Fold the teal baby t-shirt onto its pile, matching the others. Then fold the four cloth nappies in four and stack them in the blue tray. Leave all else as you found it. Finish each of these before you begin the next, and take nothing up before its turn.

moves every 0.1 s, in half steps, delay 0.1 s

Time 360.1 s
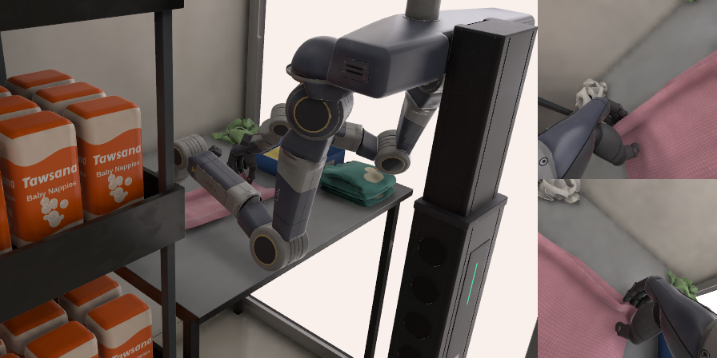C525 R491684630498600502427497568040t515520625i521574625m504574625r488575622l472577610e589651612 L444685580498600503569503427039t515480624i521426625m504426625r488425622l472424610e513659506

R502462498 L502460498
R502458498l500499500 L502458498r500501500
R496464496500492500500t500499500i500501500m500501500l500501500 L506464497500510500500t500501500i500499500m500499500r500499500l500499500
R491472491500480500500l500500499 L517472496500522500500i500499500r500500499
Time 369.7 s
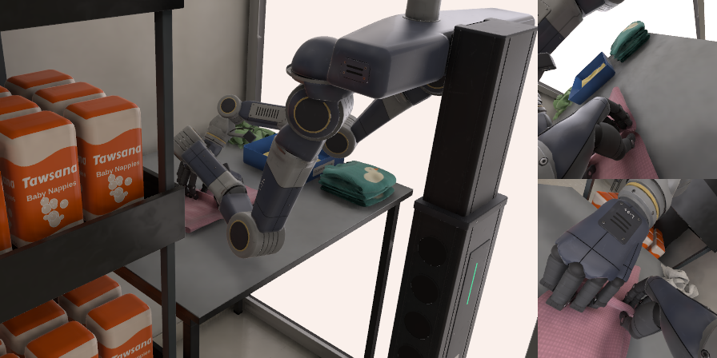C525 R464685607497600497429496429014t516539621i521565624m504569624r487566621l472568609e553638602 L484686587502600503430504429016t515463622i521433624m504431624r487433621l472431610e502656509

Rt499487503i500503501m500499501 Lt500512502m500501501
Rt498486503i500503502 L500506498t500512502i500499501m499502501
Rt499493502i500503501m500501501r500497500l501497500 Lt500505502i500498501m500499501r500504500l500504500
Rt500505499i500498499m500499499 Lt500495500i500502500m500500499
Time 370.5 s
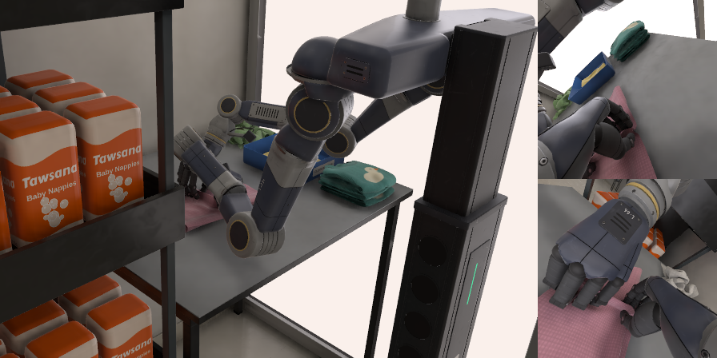C525 R464686607497600498429496429005t517544620i521562624m504565623r487565621l473567609e553638603 L483686587502600503430503429008t515459621i521438624m504435623r487436621l472434610e501656509

Rt500507498i499495499m500497500 Lt501495499m500501501r500501500l500502500
Rt500508497i499494499m500496500r500498500l500498500 Li500505499r500501500
Rt500509496i500493498m500496499r500498500l500498500 L502504498t501494498i500506499m500502500r500502500l500502500
Ri500492498m500495499r500498500 Lt501493498m500503500r500502500l500502500
Rt501510496l500498500 Lr500502500
Rr500499500 Lt502492497i500507498r500502500l501502500
Ri500492498r500499500 Lm500503500r500502500l501502500
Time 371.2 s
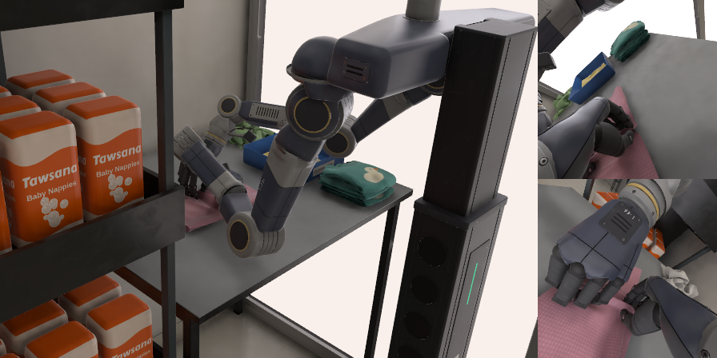C525 R464685607497600497429496429004t517544621i521561624m504564624r487561621l473562609e553638602 L483686587502600503430504429002t515456621i521440624m504438624r487440621l472438610e502656509

Rl500499500
Rt500511496m501495499r500499500 Lt501492497
Ri499491497 Li499508498m500502499r500501500
Rr500499500 Lt501491497l500501500
Rt500512495r500499500l500499500 Lr500501500
Rm500495499 Lm500502500r500501500
Lt502490496m500503499l500501500
Ri500490497 Li500509497r500501500
hold
Rr500499500
R504494500502500496500m500495498 L502494498
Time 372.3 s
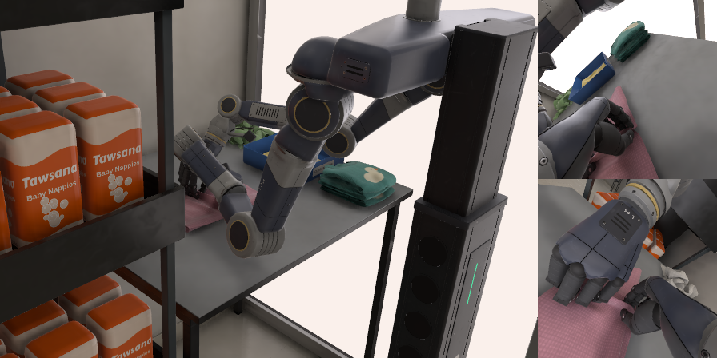C525 R464685607497600497429496429003t517544621i521561625m504563625r487559621l473561609e553638602 L484685587502600503430504429001t515456621i521440624m504440624r487443622l473441610e501656509

R502472500 L502472498
R500452500502500496500m500495498l500499500 L502452500
R502444498504500496500 L502444498
R502444498504500496500 L504446498502500498500
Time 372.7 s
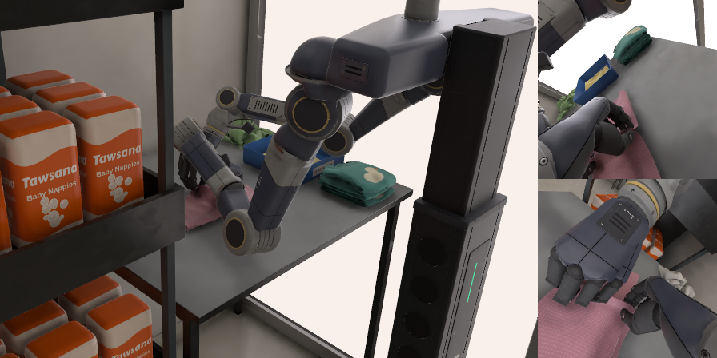C525 R464679607500600499429499429002t517545621i521561625m504562625r487558621l473560609e552637603 L483679587502600502430503429000t515456621i521440624m504440624r487443622l473441610e500656510

R502446498504500496500 L504448498
R502448500504500496500 L502448500
R502452500505500494500t501512495 L502450500500502498500
R502450500505500494500 L502450500
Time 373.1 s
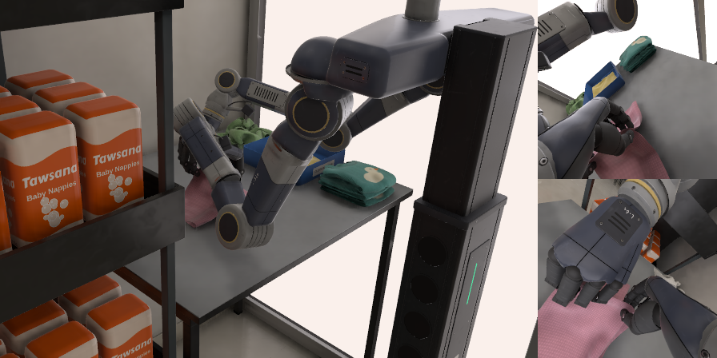C525 R464667607503600503429504429002t517545621i521561625m504562624r487558621l473560609e550634604 L484667587503600503430505429000t515456621i521440624m504440624r487443622l473441610e496654512

R504448502504500496500 L504450504502500498500
R505446509504500496500 L507446509502500496500
R508444517505500494500 L509444515502500496500
R512444523505500494500 L512446523504500496500
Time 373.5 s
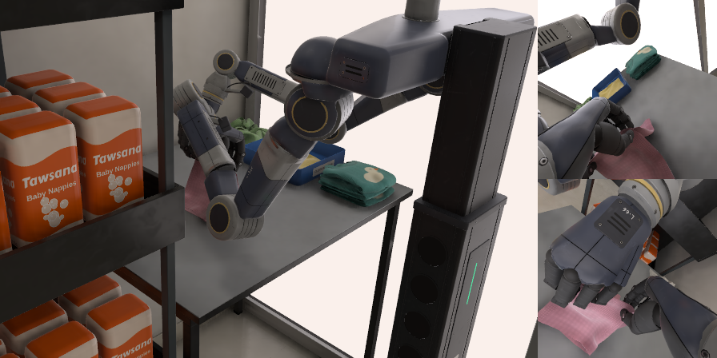C525 R465656608506600506430509429002t517545621i521561625m504562624r487558621l473560609e547630606 L484656589505600505429507429000t515456621i521440624m504440624r487443622l473441610e491651515

R513448527505500494500 L513448527504500496500
R515454530505500494500 L517454530505500494500e476478524
R517460530505500494500 L519462530505500494500
R519470530505500494500 L519472530504500496500
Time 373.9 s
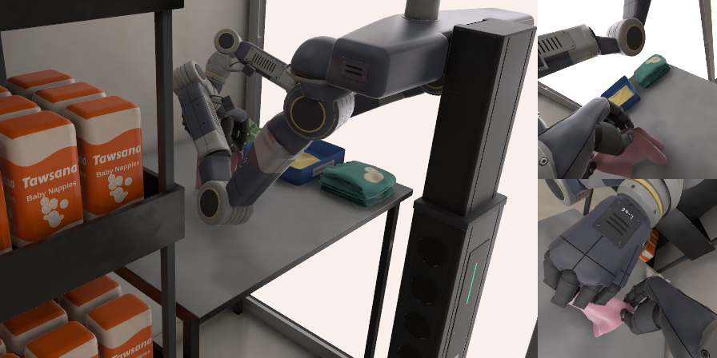C525 R467645615510599510430514430002t517545621i521561625m504562624r487558621l473560609e544623609 L487645595509599508430512430000t515455621i521440624m504440624r487443622l473441610e486646521

R521482530507500495500 L521482530504500498500
R523492532507500495500 L523490532504500496500
R527494535504500496500 L527494535
R524496526502500496500 L524496526
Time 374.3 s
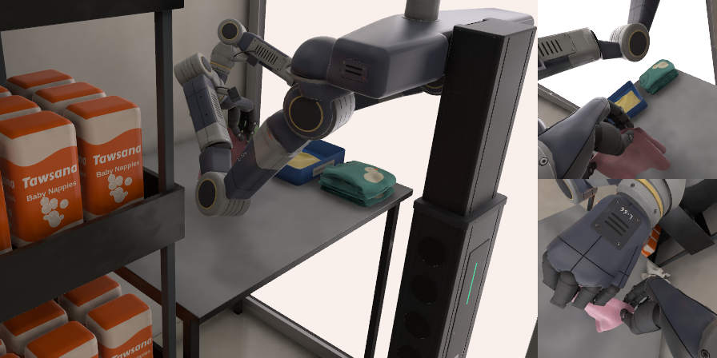C525 R472642622514598514431520431002t517545621i521561625m504562624r487558621l473560609e544620613 L491642603511599511430515430000t515455621i521440624m504440624r487443622l473441610e484644525

L513500511
R504498500i500490497
hold
hold
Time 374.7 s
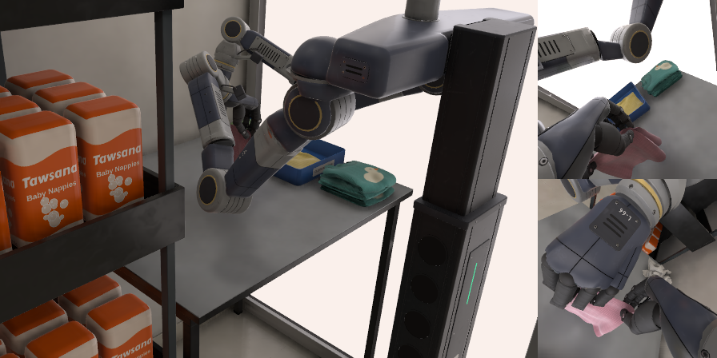C525 R474642625515598515431521431002t517545621i521561625m504562624r487558621l473560609e545620614 L493642605511599511430515430000t515455621i521440624m504440624r487443622l473441610e485643528

Rm500495498
Rt500513494
Rr500499500
hold
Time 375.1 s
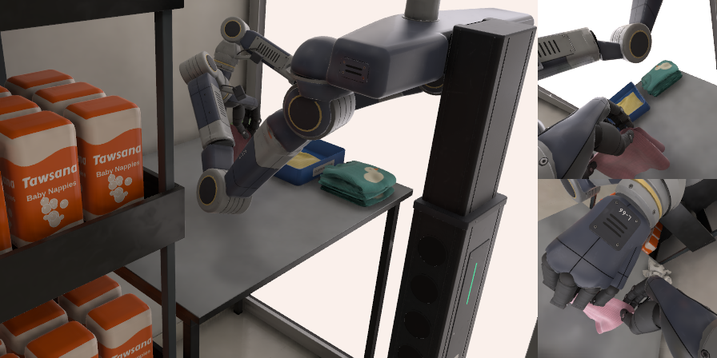C525 R474642625515598515431521431002t517544621i521561625m504562624r487558621l473560609e545620614 L493642605511599511430516430000t515455621i521440624m504440624r487443622l473441610e485643528

hold
hold
hold
hold
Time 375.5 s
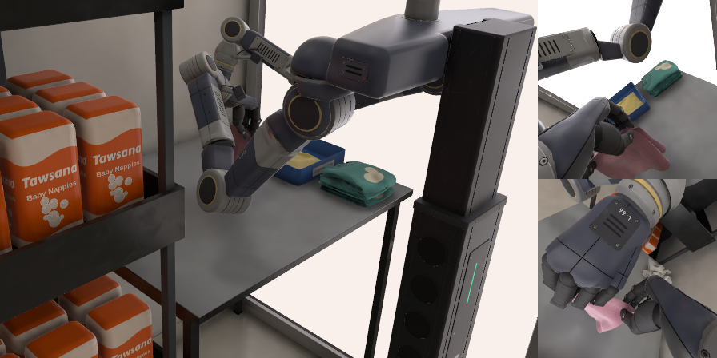C525 R474642625515598515431521431002t517544621i521561625m504562624r487557621l473560609e545620614 L493642605511599511430516430000t515455621i521440624m504440624r487443622l473441610e485643528

hold
hold
hold
hold
